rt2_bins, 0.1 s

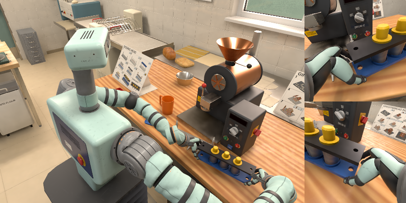R 435 -470 71, -6 54 -84, 99 11 0, 31, tips 13 10 104, 13 69 106, 6 37 54. L 408 -239 72, 6 -54 -84, -99 -11 0, 31, tips 12 -10 104, 12 -70 105, 5 -37 53. Base. Camera -247 -559 870, 58 58 -57, 70 -71 -1

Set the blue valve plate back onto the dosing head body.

0 131 137 134 128 128 129 203 128 128 128 128 128 128 128 128 128 131 137 134 128 128 128 203 128 128 128 128 128 128 128 128 128 128 128 128
